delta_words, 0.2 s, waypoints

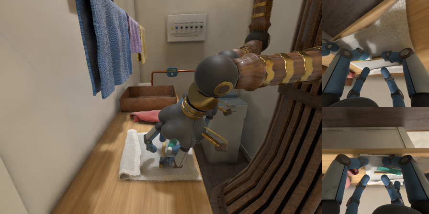R 68 309 536, -50 87 0, -62 -36 -70, 56, tips 0 -38 179, 38 0 179, 0 38 179, -38 0 179. L 4 304 423, -36 85 37, 15 45 -88, 52, tips 0 36 179, 36 0 179, 1 -36 179, -36 0 179. Base. Camera 1202, -1 36 93, 100 3 0

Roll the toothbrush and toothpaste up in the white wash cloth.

R down 2 away 1 tipaway 0 open 3t500497502i501500501m500500500r500500500 L tipaway 0i500500500m500500500r500500500 B500500500
